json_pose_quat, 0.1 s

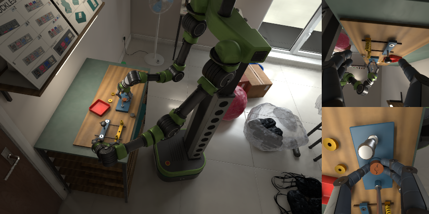R 525 -104 936, -1 0 -100, -95 30 0, 23, tips 0 -19 144, 12 21 147, -12 23 146. L 645 282 1005, -22 -68 -70, 95 -30 0, 107, tips 0 63 145, 12 -61 146, -12 -61 147. Base. Camera 558 919 2082, -19 -62 -76, -98 17 11
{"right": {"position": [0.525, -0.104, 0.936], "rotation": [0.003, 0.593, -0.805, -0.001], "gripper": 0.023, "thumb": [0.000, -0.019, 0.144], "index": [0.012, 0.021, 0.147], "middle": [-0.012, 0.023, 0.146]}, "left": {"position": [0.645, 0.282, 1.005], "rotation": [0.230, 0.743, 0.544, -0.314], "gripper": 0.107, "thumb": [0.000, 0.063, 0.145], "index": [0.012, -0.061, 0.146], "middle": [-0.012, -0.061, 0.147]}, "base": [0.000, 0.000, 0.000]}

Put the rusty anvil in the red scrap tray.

{"right": {"position": [0.527, -0.103, 0.952], "gripper": 0.007, "thumb": [0.000, -0.004, 0.139], "index": [0.012, 0.006, 0.142], "middle": [-0.012, 0.009, 0.142]}, "left": {"position": [0.645, 0.282, 1.004], "rotation": [0.230, 0.743, 0.544, -0.313], "thumb": [0.000, 0.064, 0.145]}}
